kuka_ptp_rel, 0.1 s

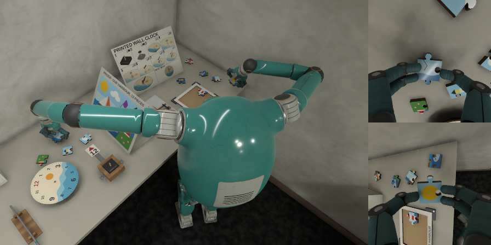R joints 66 72 -63 120 -127 70 32, 501 -249 105, 49 0 -87, -69 -60 -39, 37, tips 0 -27 130, 12 27 131, -12 27 131. L joints 47 94 -83 50 131 -59 26, 288 758 20, 1 1 -100, -35 -94 -2, 34, tips 0 27 130, 12 -22 129, -12 -27 131. Torso joints 476. Base. Camera -486 329 1077, 58 -17 -80, -20 -98 7

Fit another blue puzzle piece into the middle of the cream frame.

R: GRIP(22.5)
L: PTP_REL {A1 1.17, A2 2.63, A3 0.61, A4 3.09, A5 -1.65, A6 -0.38, A7 1.28}
L: GRIP(19.5)
